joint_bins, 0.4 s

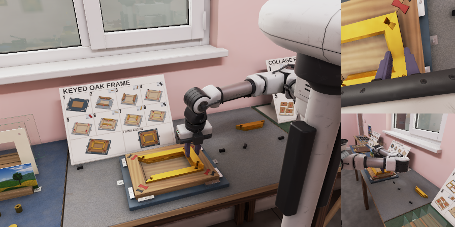R joints 33 89 -92 134 -104 91 100, 577 193 67, 21 0 -98, 1 -100 0, 25. Torso joints 620. Base. Camera -177 466 613, 87 -23 -44, -28 -96 -5

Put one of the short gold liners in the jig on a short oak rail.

128 125 121 127 122 125 129 1 128 128 128 128
